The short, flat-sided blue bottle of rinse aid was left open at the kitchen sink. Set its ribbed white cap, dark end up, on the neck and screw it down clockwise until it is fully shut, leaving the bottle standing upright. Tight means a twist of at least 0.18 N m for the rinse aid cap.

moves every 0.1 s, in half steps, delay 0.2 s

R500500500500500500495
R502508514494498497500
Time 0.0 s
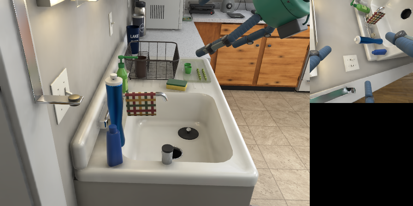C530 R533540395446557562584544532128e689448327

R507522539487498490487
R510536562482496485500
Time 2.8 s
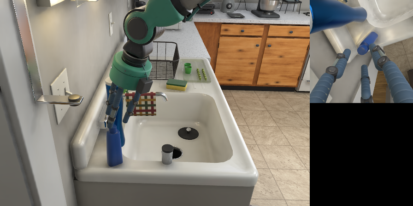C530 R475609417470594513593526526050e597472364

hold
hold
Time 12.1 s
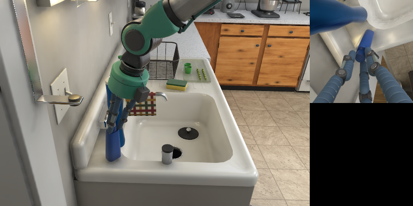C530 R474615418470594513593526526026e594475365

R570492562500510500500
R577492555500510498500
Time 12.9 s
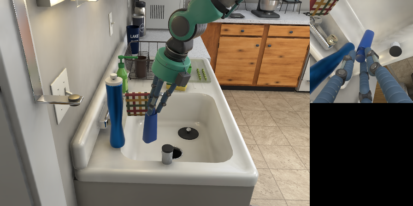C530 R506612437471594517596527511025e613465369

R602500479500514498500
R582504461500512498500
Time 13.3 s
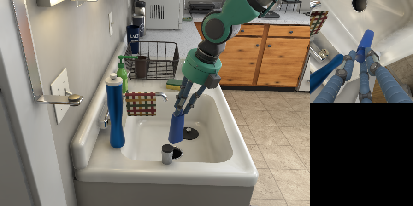C530 R528612435473594520596527501025e626458364

R522508426
R513506437
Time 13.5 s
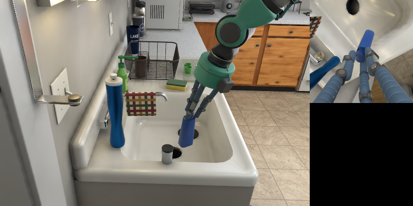C530 R535613429474594521596527498025e631456360

R508506453498502500500
R503502474
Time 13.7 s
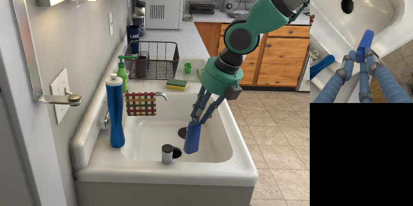C530 R538614420475594522596526497025e634454355

hold
R500498500
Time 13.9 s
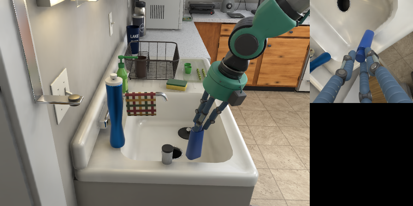C530 R539614416475594522596526496025e634454354

hold
hold
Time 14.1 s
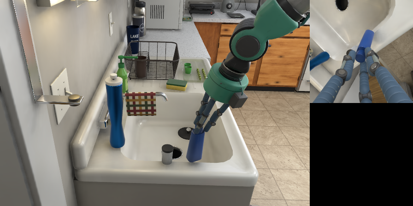C530 R538615415475594522596526496025e634454353

hold
hold
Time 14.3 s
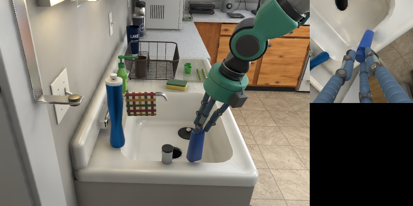C530 R539615415475594521596526496025e634454354

hold
R500500500496500497500
R500502500490500497500
R500504500486500498500
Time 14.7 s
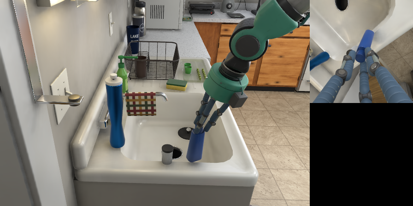C530 R539615415475595521596526496025e634454354

R500504500484500498500
R500504500488500498500
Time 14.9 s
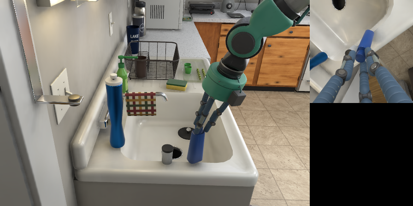C530 R538615415477596517597524494025e633454355

R500506500490500499500
R500508498494500499500
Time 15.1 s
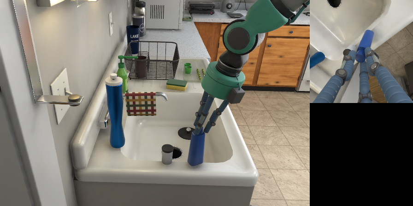C530 R538616415478597510597523493025e632455358

R500510500
hold
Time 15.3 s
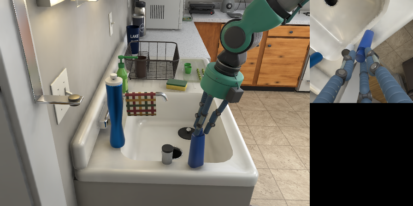C530 R538617415478597508597523492025e631455358

R502504500
hold
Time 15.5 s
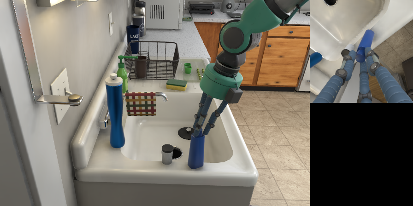C530 R538617415478597508597523492025e631456359

hold
hold
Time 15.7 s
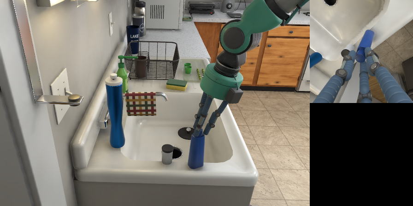C530 R538617415478597508597523492025e631456359

hold
R500500500500500500500
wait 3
R500500500500500500523
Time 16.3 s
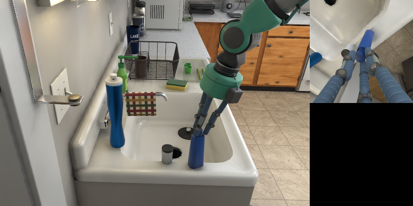C530 R538617415478597508597523492025e631456359

hold
hold
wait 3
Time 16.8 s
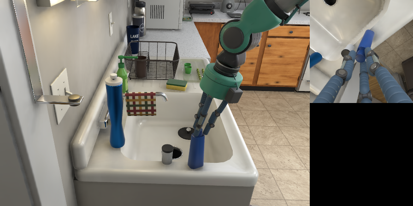C530 R538617415478597508597523492029e631456359

R500494500
R496474501500494498500
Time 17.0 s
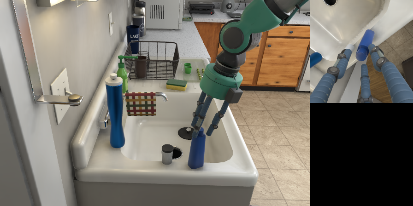C530 R538617415478597508597523492048e631456359

R483456504503484494508
R452460510506462489500
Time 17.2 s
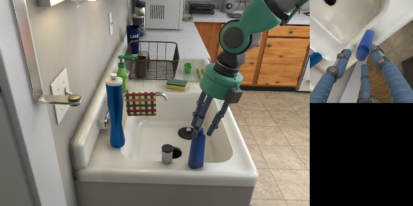C530 R538617415478597508597523492048e631456359

R425484516506442483506
R415520519503436480500
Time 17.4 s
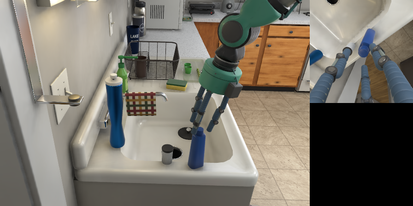C530 R537612415479598507598521498056e632455358

R423546516499446480500
R448572511498468484500
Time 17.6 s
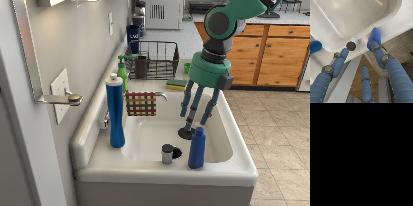C530 R529610417484599506597515519062e626457360

R467584506498486488500
R483572504497498490500
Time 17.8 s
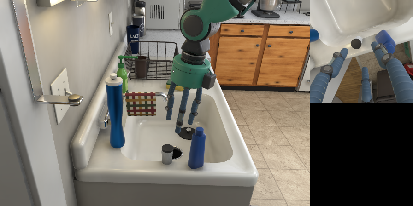C530 R521615419491600503592507539062e615463365

R490554503497502494500
R494530501
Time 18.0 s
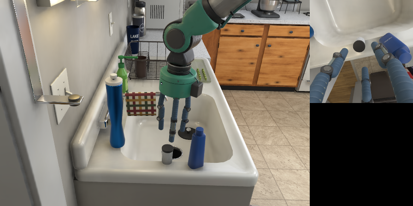C530 R517624420497600501590502544062e606470369

R500508500500500500500
hold
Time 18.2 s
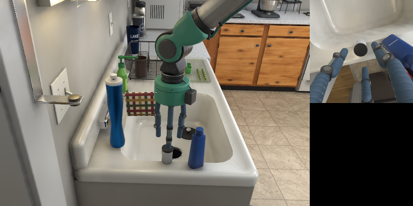C530 R515630420500600500590500544062e601474372

hold
R500520500
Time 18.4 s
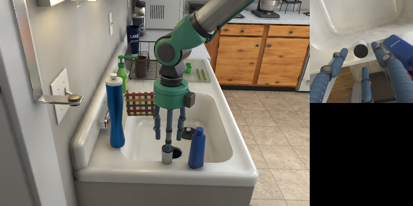C530 R515631420500600500590500544062e600475372

R498540500
R498548500
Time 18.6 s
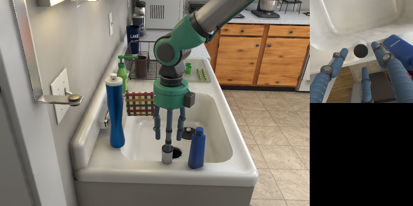C530 R515631420500600500590500544062e599475372

R498538500
R500520500
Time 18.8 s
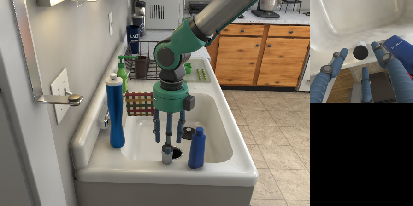C530 R515636420500600500590500544062e598477373

R500508500
hold
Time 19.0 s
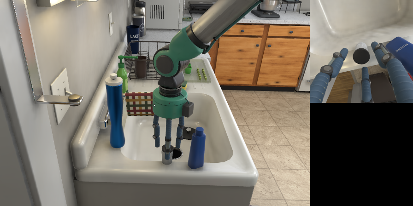C530 R515640420500600500590500544062e596479374

R500500500500500500464
R500500500
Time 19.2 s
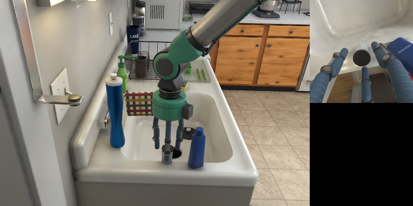C530 R515641420500600500590500544062e596480374

hold
hold
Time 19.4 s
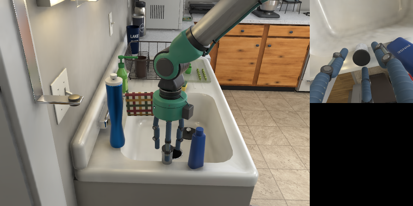C530 R515641420500600500590500544062e596480374

hold
hold
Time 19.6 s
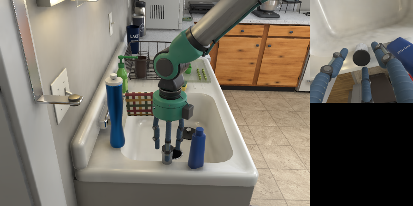C530 R515641420500600500590500544061e596480374

hold
hold
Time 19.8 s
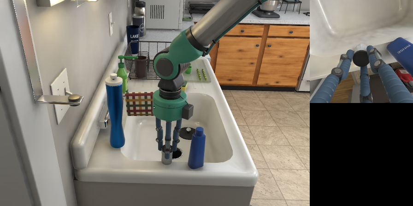C530 R515641420500600500590500544036e596480374

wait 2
R502472500
R504442499
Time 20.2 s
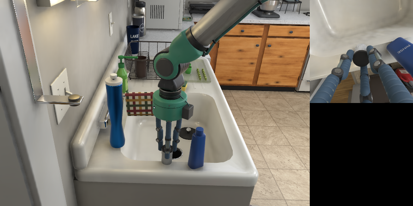C530 R515641420500600500590500544036e596480374

R508412499
R508402499
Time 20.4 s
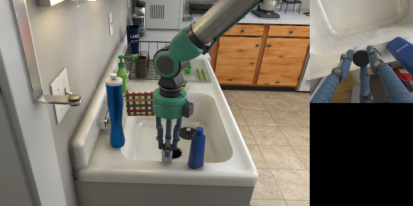C530 R515638420500600500590500544036e597479374

R510396497
R513396496
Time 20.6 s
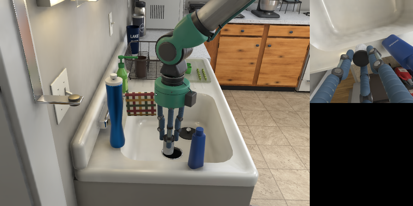C530 R516628420500600500590500544036e601474372

R525398495
R539410493
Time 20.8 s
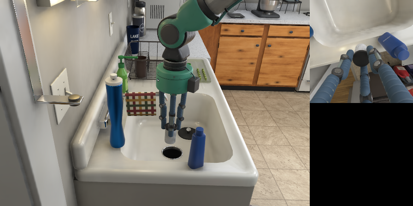C530 R517617420500600500590500544036e606469369

R562438488
R577466486
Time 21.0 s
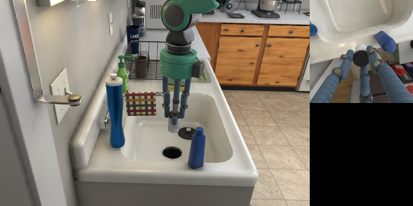C530 R520606419500600500590500544036e612464366

R574490488
R558502490
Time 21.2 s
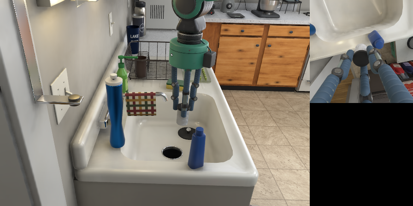C530 R527600418500600500590500544036e619460363

R533516492
R517522496
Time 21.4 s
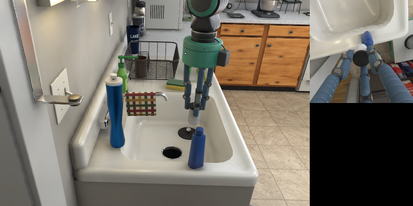C530 R535600416499600500590501544036e625457360

R504516501
hold
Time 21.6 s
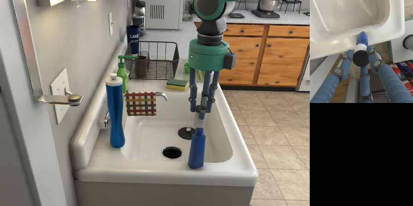C530 R538602416500600500590500544036e627456360

hold
hold
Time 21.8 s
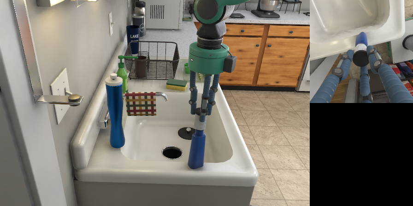C530 R538603416500600500590500544036e627456360

hold
R500504500
R500510500
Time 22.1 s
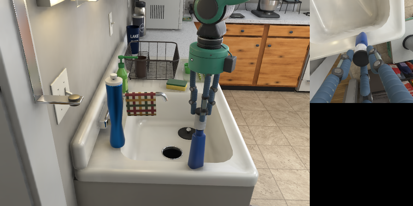C530 R538603416500600500590500544036e627456360

R500512500
R500510498
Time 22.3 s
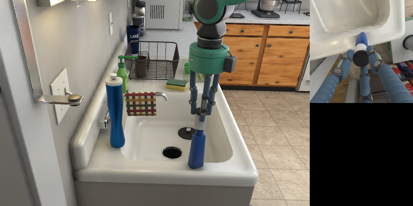C530 R538603416500600500590500544036e627456360

R500510498
R500512500
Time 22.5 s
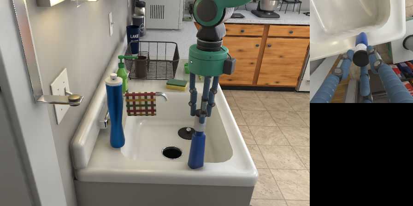C530 R538605416500600500590500544036e626457361

R500512500
R502512500
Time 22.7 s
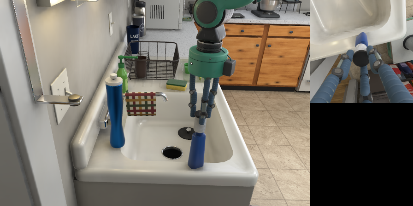C530 R538606416500600500590500544036e625457361

R502510500
R500508500
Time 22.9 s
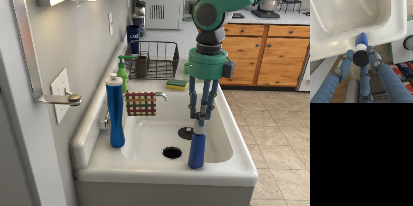C530 R538607416500600500590500544036e625458361

R500508500
R500510500
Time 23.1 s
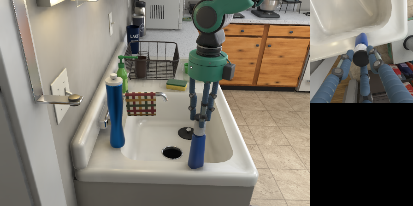C530 R538609416500600500590500544036e624458361

R500500500
hold
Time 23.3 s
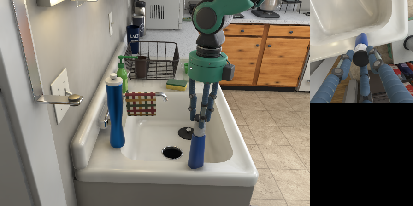C530 R538609416500600500590500544036e624458362

hold
hold
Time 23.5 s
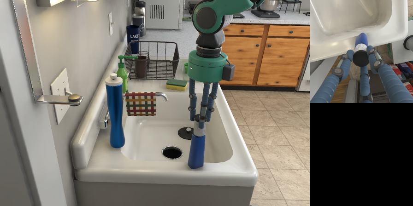C530 R538609416500600500590500544036e624458362

hold
hold
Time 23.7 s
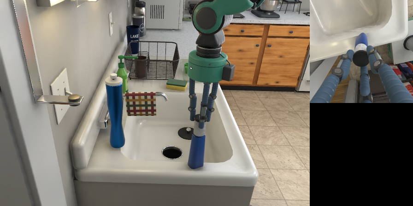C530 R538609416500600500590500544036e624458362

R500504500
R500506500500502500500
R500510500500516500500
R500512500500534500500
R500512500500564500500
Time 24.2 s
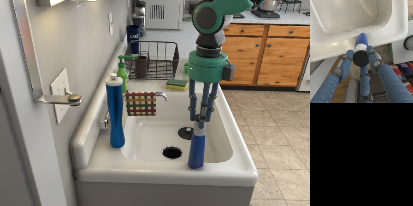C530 R538609416500600500590500543036e624458362

R500512498500592500500
R500514498500604500500
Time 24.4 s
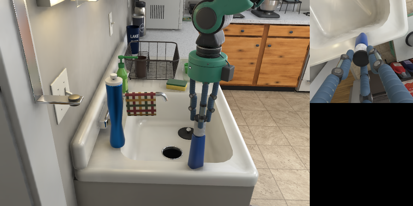C530 R538609416500600500595500533036e624458362

R500514500500606500500
R500512500500606500500
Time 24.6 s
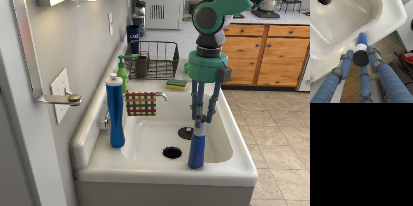C530 R538609416500600500600500491036e624458362

R500514500500606500500
R500512498500608500500
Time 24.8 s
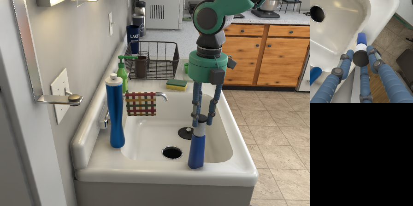C530 R538609416500600500589500454036e624458361

R500512498498608500500
R500512500498606500500
